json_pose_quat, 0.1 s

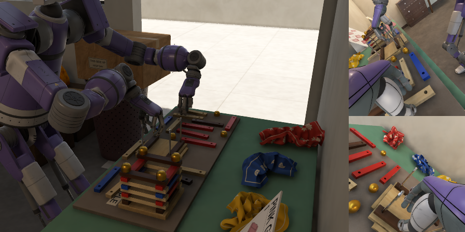R 421 38 81, 0 -1 -100, 100 7 0, 23, tips 15 27 124, 23 65 126, 7 65 126, -10 42 56. L 434 342 47, 0 0 -100, -3 100 0, 28, tips 15 -25 125, 24 -69 125, 6 -68 125, -10 -40 66. Base. Camera 922 -1007 634, -34 85 -39, 93 37 1
{"right": {"position": [0.421, 0.038, 0.081], "rotation": [0.005, 0.681, 0.732, -0.003], "gripper": 0.023, "thumb": [0.015, 0.027, 0.124], "index": [0.023, 0.065, 0.126], "middle": [0.007, 0.065, 0.126], "ring": [-0.010, 0.042, 0.056]}, "left": {"position": [0.434, 0.342, 0.047], "rotation": [0.002, -0.014, 1.000, 0.001], "gripper": 0.028, "thumb": [0.015, -0.025, 0.125], "index": [0.024, -0.069, 0.125], "middle": [0.006, -0.068, 0.125], "ring": [-0.010, -0.040, 0.066]}, "base": [0.000, 0.000, 0.000]}

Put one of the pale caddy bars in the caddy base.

{"right": {"position": [0.439, 0.025, 0.140], "rotation": [0.006, 0.614, 0.789, -0.007], "gripper": 0.027, "thumb": [0.015, 0.026, 0.124], "index": [0.023, 0.067, 0.126], "middle": [0.007, 0.068, 0.126], "ring": [-0.010, 0.040, 0.062]}, "left": {"position": [0.435, 0.342, 0.047], "rotation": [0.002, -0.013, 1.000, 0.001], "middle": [0.006, -0.067, 0.125]}}
